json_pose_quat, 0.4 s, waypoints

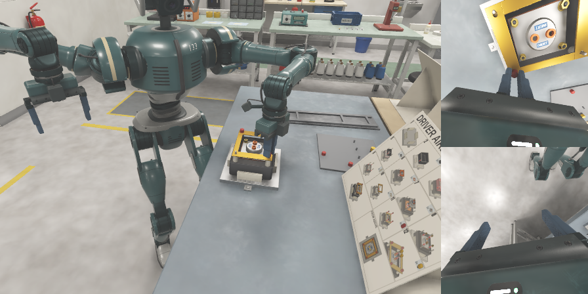R 250 -379 235, 0 0 -100, -18 98 0, 110. L 489 146 117, 0 0 -100, -35 94 0, 14. Base. Camera 1041 -315 604, -73 39 -56, 46 89 1
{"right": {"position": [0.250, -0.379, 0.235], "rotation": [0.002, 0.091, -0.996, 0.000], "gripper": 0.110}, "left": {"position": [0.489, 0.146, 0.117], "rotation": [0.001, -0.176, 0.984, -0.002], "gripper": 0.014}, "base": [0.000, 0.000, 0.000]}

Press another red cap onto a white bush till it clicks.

{"left": {"position": [0.489, 0.146, 0.108], "gripper": 0.000}}
